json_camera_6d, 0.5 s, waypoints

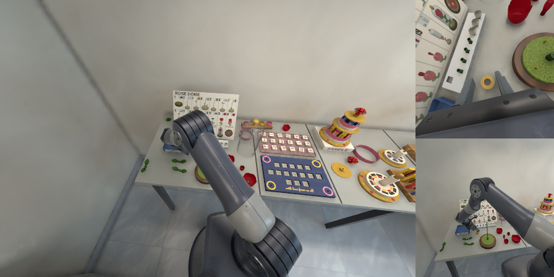R -77 68 889, 52 35 78, 40 71 -58, 48. Base. Head 6 50. Camera 779, 0 -64 -77
{"arm": {"position": [-0.077, 0.068, 0.889], "rotation": [0.759, -0.610, -0.227, 0.399, 0.711, -0.579], "gripper": 0.048}, "base": [0.000, 0.000, 0.000], "head": [0.099, 0.878]}

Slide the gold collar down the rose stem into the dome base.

{"arm": {"position": [-0.079, 0.089, 0.913], "rotation": [0.758, -0.613, -0.222, 0.399, 0.705, -0.587], "gripper": 0.048}, "base": [0.000, 0.000, 0.000], "head": [0.100, 0.878]}
